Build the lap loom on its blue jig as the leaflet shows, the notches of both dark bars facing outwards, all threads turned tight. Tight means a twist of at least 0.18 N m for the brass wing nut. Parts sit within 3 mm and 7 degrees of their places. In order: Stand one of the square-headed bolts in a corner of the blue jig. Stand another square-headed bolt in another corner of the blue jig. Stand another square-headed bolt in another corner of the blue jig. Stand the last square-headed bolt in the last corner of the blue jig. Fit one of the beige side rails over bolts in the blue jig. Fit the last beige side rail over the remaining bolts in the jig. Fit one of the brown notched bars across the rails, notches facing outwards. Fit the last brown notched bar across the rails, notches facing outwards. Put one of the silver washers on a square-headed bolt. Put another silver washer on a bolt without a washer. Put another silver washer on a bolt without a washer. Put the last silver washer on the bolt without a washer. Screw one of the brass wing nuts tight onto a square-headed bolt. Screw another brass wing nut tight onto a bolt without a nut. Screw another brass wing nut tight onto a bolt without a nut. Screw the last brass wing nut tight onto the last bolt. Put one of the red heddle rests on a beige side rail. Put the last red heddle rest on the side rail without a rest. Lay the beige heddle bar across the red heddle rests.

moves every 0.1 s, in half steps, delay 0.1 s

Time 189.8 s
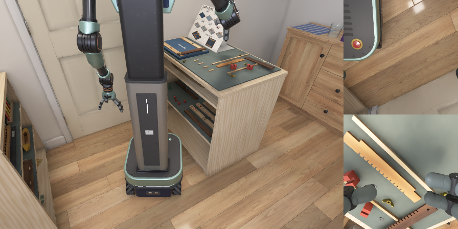C539 R597633624508599485524512596050t500466631i512533632m488533632e579577554 L396720535494600500400494503126t500575645i512426647m488426647e402592496

R600460457506536497500
R598462459506536497500
R596462460506536497500
R594462462506536497500
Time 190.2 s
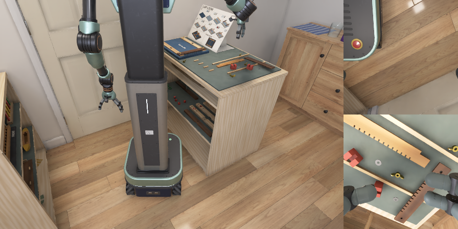C539 R618625615506599488549507587050t500466631i512533632m488533632e593563546 L396720535494600500400494503126t500575645i512426647m488426647e402592496

R596460460506536497500
R594460460506536499500
R596460460506536499500
R592462462504534498500
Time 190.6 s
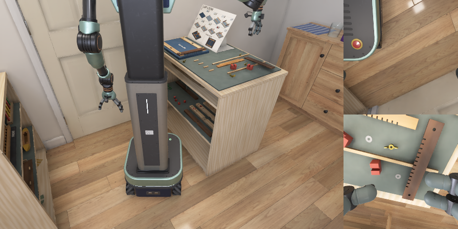C539 R638618607505599491570504572050t500466631i512533632m488533632e601549542 L396720535494600500400494503126t500575645i512426647m488426647e402592496

R589464464504532498500
R575470468504528498500
R556476476504522498500
R531484485502512498500
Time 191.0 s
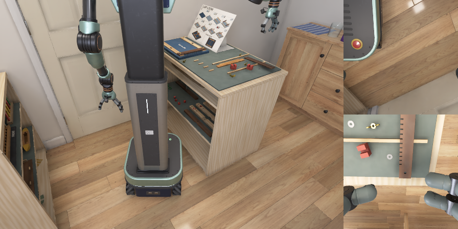C539 R656611600503600493584501554050t500466631i512533632m488533632e602544544 L396720534494600500400494503126t500575645i512426647m488426647e402592496

R510492495
R500498498
hold
hold
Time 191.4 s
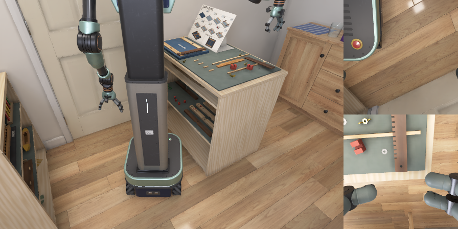C539 R660609599503600494587500550050t500466631i512533632m488533632e602544546 L396720535494600500400494503126t500575645i512426647m488426647e402592496

R496504498 L500506498
R498514498e498518504 L500516498e500516500
R498526498e498534504 L498528500e500530498
R496538500e498544504 L498540502e500542498
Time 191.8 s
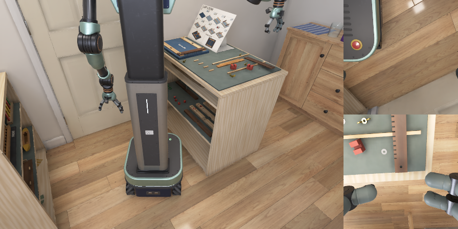C539 R660612598503600494587500550050t500466631i512533632m488533632e602545546 L396722534494600500400494503126t500575645i512426647m488426647e402593497

R498546498500500500500e498548504 L498550500e501546506
R498550498e496550504 L500554500e501548508
R498550498e498550504 L500552500e501548506
R498544498e498546502 L500544500e500544500
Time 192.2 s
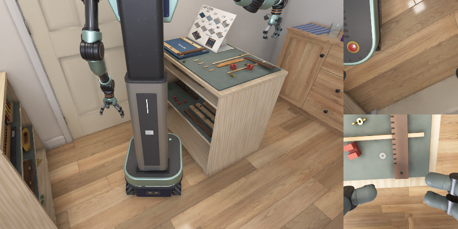C539 R660622599503600493587501550050t500466631i512533632m488533632e602555547 L396732535494600500400494503126t500575645i512426647m488426647e402602498

R498542498e500546502 L498544498e500544500
R498538498e500542500 L498540498e500542496
R498538498e500544500 L498542498e500542498
R498540498e500544500 L500544498e500544500
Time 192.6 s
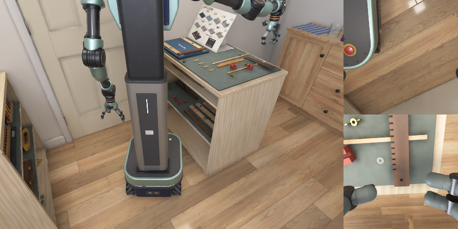C539 R660631599503600493587501550050t500466631i512533632m488533632e602564547 L396741535494600500400494503126t500575645i512426647m488426647e402612498

R498540498e500544502 L500544500e500544500
R498542498e500544500 L500542500e500544500
R498540498e500544500 L498542500e500542498
R498540498e500544502 L498542498e500544498
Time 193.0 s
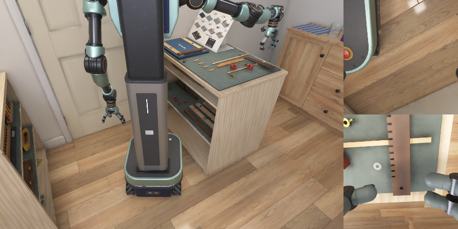C539 R660640598503600493587501550050t500466631i512533632m488533632e602573547 L396750535494600500400494503126t500575645i512426647m488426647e402621498

R498540498e500544502 L498544498e500544498
R498540498e500544500 L500542498e500544498
R498538498e500544500 L500542500e500542498
R498534498e500540500 L500538500e499540494
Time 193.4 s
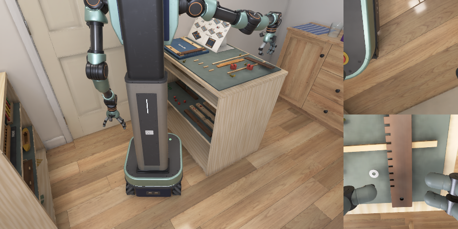C539 R660649598503600493587501550050t500466631i512533632m488533632e602582547 L396759534494600500400494503126t500575645i512426647m488426647e402630498

R498528498e502538498 L500532500e499538488
R498516498e502524498 L500518498e499524488
hold
L498500498
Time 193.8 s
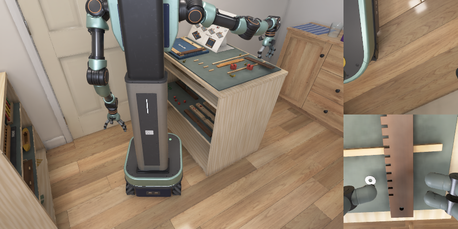C539 R660654598503600493587501550050t500466631i512533632m488533632e602589546 L396764534494600500400494503126t500575645i512426647m488426647e402637496

hold
hold
hold
R496516500
R496532498500502500500
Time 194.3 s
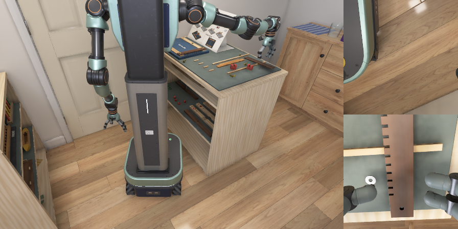C539 R660654598503600493587501550050t500466631i512533632m488533632e602589546 L396764534494600500400494503126t500575645i512426647m488426647e402637496

R496544498498502500500
R498542498
R496538500
R496528498500500500500
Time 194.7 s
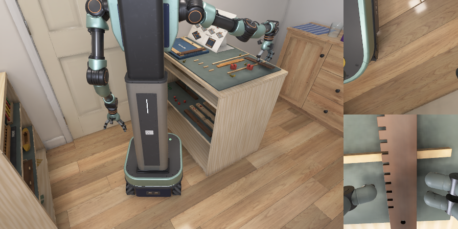C539 R660662598503600493587501549050t500466631i512533632m488533632e600593549 L396764534494600500400494503126t500575645i512426647m488426647e402637496

R498514498
hold
hold
hold
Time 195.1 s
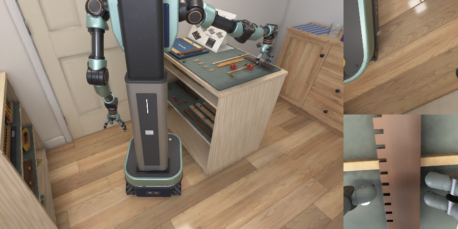C539 R660666598503600493587501549050t500466631i512533632m488533632e599595551 L396764534494600500400494503126t500575645i512426647m488426647e402637496

hold
hold
hold
R498496498
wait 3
Rt500505498i500495498m500495498
hold
hold
Rt500505500i500495500m500495500
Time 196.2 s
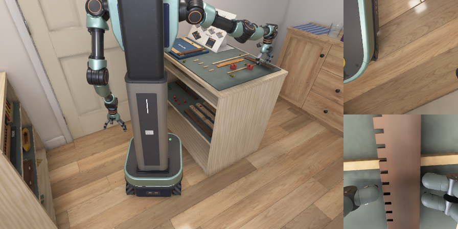C539 R660666598503600492587501549042t500470629i512529630m488529631e599595551 L396764534494600500400494503126t500575645i512426647m488426647e402637496

Rt500507500i500495500m500495500
Ri500495500m500495500
Rt500499500i500501500m500495500
Rt500501499i500497499m500497499
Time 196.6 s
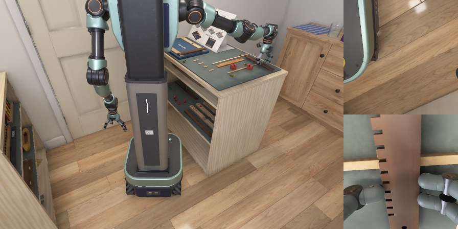C539 R660666598503600493587501549034t500474630i512526631m488525631e599595551 L396764534494600500400494503126t500575645i512426647m488426647e402637496

Rt500509495i500491496m500491496
Rt500517491i500485494m500487493
R498496498t500519490i500485494m500485492
R498492498t500520489i500484494m500483492
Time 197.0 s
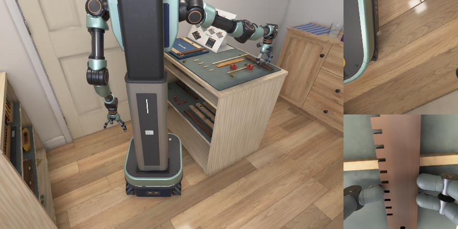C539 R660666598503600493587501549033t500474630i512524630m488524631e599595551 L396764534494600500400494503126t500575645i512426647m488426647e402637496

R498486498t500521489
R498480498t500521488
R498478498
R500474498
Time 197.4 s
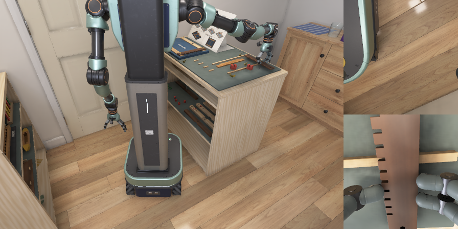C539 R660664598503600492587501549033t500474631i512524630m488524631e600594550 L396764534494600500400494503126t500575645i512426647m488426647e402637496

R498478500
R498486498
hold
hold
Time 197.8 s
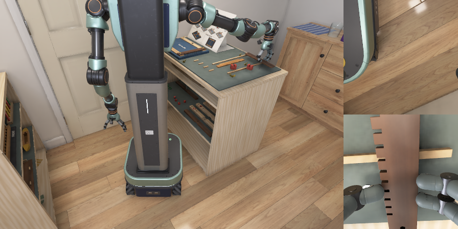C539 R660661598503600493587501549033t500474631i512524630m488524631e600593549 L396764534494600500400494503126t500575645i512426647m488426647e402637496

hold
R498480500
R498460500
R498448498
R496454498
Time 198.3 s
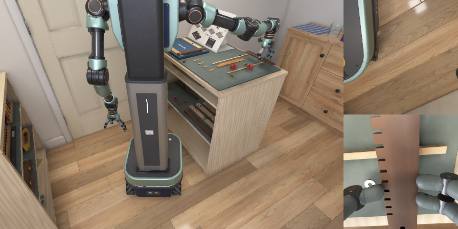C539 R660656599503600492587501549033t500474631i512524630m488524631e601591548 L396764534494600500400494503126t500575645i512426647m488426647e402637496

R498470498
R498486498
hold
hold
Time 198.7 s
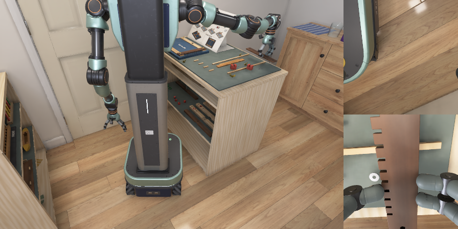C539 R660651598503600492587501549033t500474631i512524630m488524631e603588546 L396764534494600500400494503126t500575645i512426647m488426647e402637496

hold
B502505498
Rt500521486 B506513495
B511523491
B516531487
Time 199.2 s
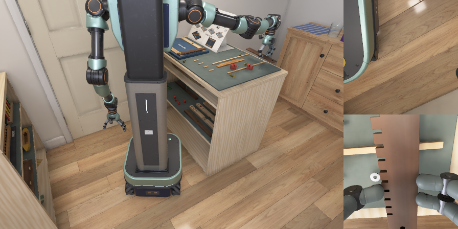C539 R659652598502600493588502548033t500474631i512524630m488524631e601587546 L394764536493600500400493503126t500575645i512426647m488426647e400637497

B520540483
B523547480
B527554478
B529558476
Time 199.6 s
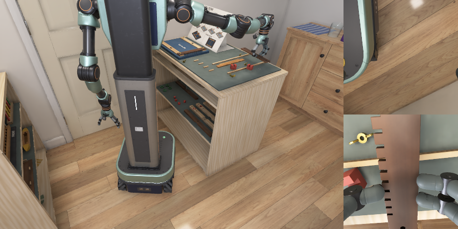C539 R647651597502600492590501544033t500474630i512524630m488524631e587587547 L380764547494600500401494508126t500575645i512426647m488426647e384637508

B531562474
B532564473
B533564473
B532563474
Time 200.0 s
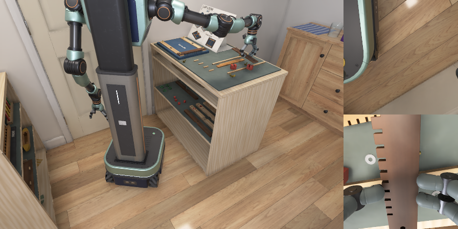C539 R627651597502600492593501538033t500474630i512524630m488524631e564587551 L357765566494600501401494515126t500575645i512426647m488426647e359637527

L500500500 B531561475
B530560475
B528556476
B525549479
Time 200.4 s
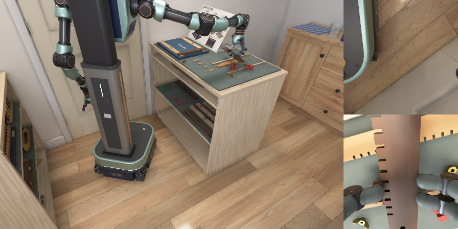C539 R607652598501600492595501531033t500474630i512524630m488524631e541588557 L336764587494600501403494522126t500575645i512426647m488426647e335637548

B522543482
B517533486
B512525489
B507515493
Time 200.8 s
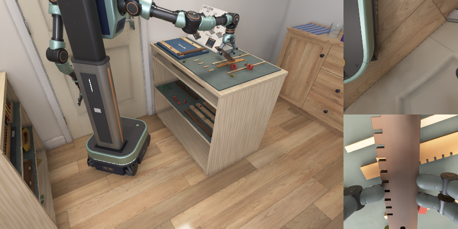C539 R593651600501600492597501526033t500474630i512524630m488524631e525588563 L322765603494600501404494527126t500575645i512426647m488426647e319637564

B503507497
hold
hold
hold
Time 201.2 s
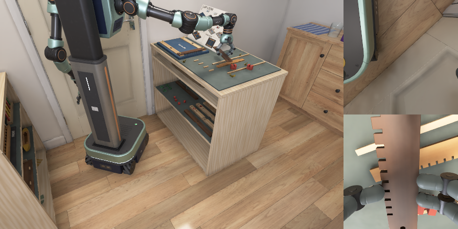C539 R590651600501600492597501524033t500474630i512524630m488524631e522587564 L319765607494600501404494529126t500575645i512426647m488426647e315637568

hold
hold
R482496524500508500500
R469496550500516500500t500521486i500484495
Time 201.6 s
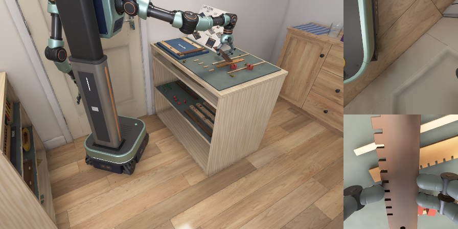C539 R590651600501600492597501524033t500474630i512524630m488524631e522587564 L319765607494600501404494529126t500575645i512426647m488426647e315637568

R452498576502522500500
R443496589502526500500
R438496593500528500500
R436496593500530500500
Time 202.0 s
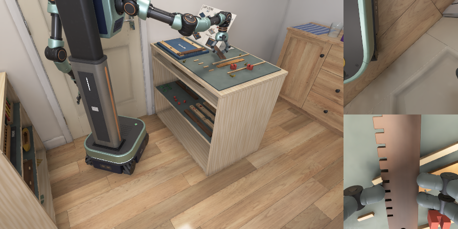C539 R582651613500600493599501510033t500475630i512525632m488525632e520592568 L319765607494600501404494529126t500575645i512426647m488426647e315637568

R432498594500530500500
R431498590502530500500
R427498590502530502500t500520487i500483492m500481490
R427496586500530502500
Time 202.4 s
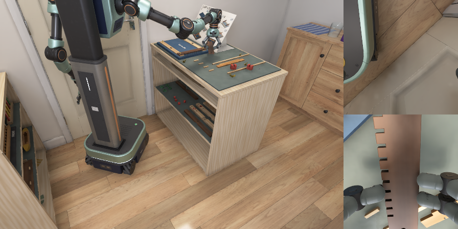C539 R569651633498600493599501489033t500475630i512525632m488525632e517601579 L319765607494600501404494529126t500575645i512426647m488426647e315637568

R425496585500528500500
R423496585500528500500
R420498581500530500500
R420496579500530500500
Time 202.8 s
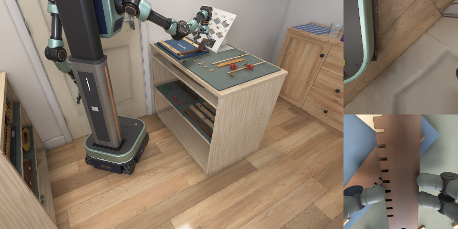C539 R554651651496600494595502469033t500475630i512525632m488525632e510607592 L319765607494600501404494529126t500575645i512426647m488426647e315637568

R418498579500530500500
R416496577500528502500
R415496573500528502500
R415496571500530500500
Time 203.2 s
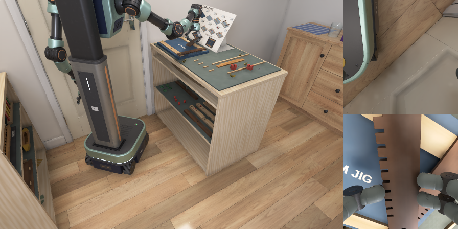C539 R538651668494600494586502450033t500475630i512525632m488525632e501612605 L319765607494600501404494529126t500575645i512426647m488426647e315637568

R411498572500530500500
R409498570500530500500
R409498568498530502500
R409496566498530502500
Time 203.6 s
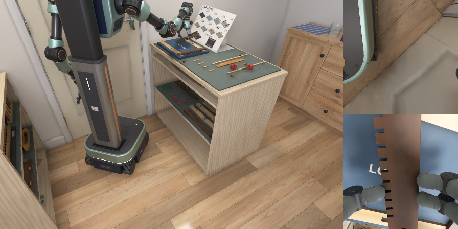C539 R520651683493600495574502433033t500475630i512525632m488525632e490613617 L319765607494600501404494529126t500575645i512426647m488426647e315637568

R408496564500530502500
R414498558500528500500
R426498546500524500500
R443496534500518500500
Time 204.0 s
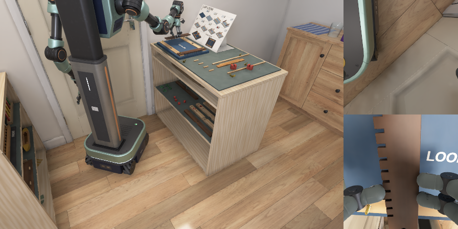C539 R502651696491599496558502419033t500475630i512525632m488525632e478612627 L319765607494600501404494529126t500575645i512426647m488426647e315637568

R464498518
R487498505500504500500
hold
hold
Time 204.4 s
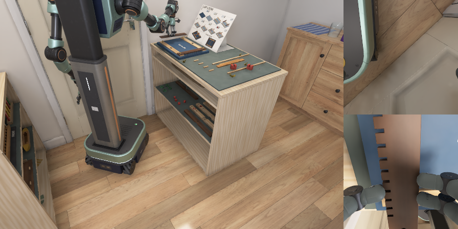C539 R494651701490599496551502414033t500475630i512525632m488525632e473611631 L319765607494600501404494529126t500575645i512426647m488426647e315637568

R500498498
hold
Rt500519488i500483491
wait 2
R500498496
hold
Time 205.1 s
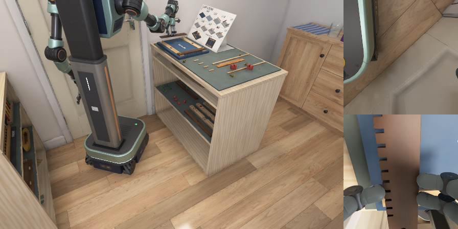C539 R494651701490599496551502414033t500475630i512525632m488524632e473611631 L319765607494600501404494529126t500575645i512426647m488426647e315637568

hold
hold
R497508512497500494500
R494518523495500490500
R492522523495500490500
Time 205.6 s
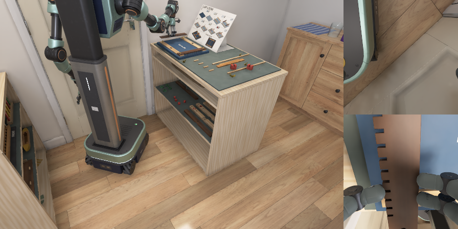C539 R494652702491600496551501414033t500475630i512525632m488524632e473610631 L319765607494600501404494529126t500575645i512426647m488426647e315637568

R495522513497500492500
R500512504
R500504498
R500498498
